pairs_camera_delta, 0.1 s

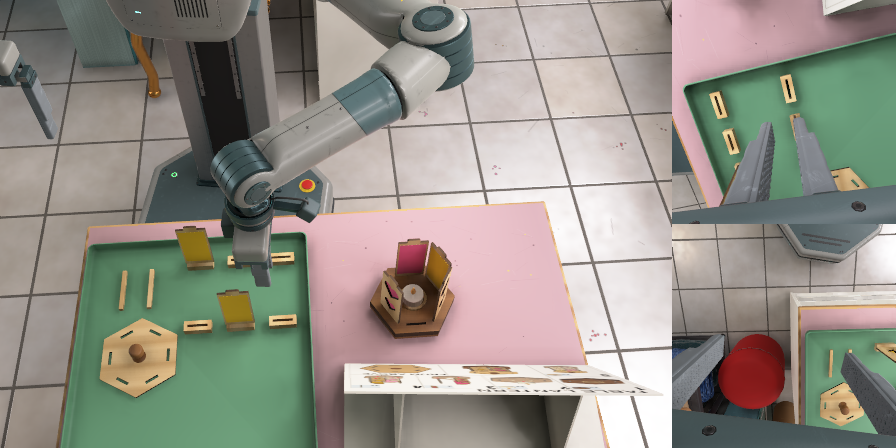R -523 -157 1199, 1 55 83, 99 9 -7, 128. L -116 76 1203, 2 55 84, -2 84 -55, 22. Base. Camera 2055, -1 -55 -83

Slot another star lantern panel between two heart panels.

R: position x=+0 y=+0 z=+0 rotation rx=+0.0 ry=+0.0 rz=+0.0 | L: position x=-44 y=+15 z=+3 rotation rx=-0.5 ry=-3.0 rz=-3.6 | base forward=+0 left=+0 turn_left=+0.0
